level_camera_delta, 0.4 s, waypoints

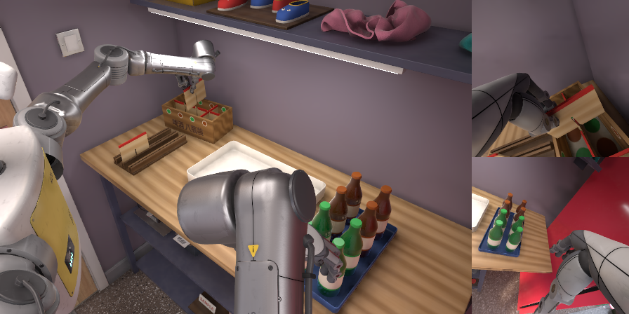R 72 478 325, 0 100 0, 94 0 35, 104, tips 9 -10 133, 25 112 135, 7 113 135, -11 113 131. L -211 639 1347, 0 99 13, 85 7 -53, 0, tips 17 -41 134, 26 -56 136, 7 -56 135, -11 -46 60. Base. Camera 1694, -1 60 80, 100 2 0

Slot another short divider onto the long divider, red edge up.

R500500500 L496512494499499501500t501479492i496511495m499509495r500501500 B500500500
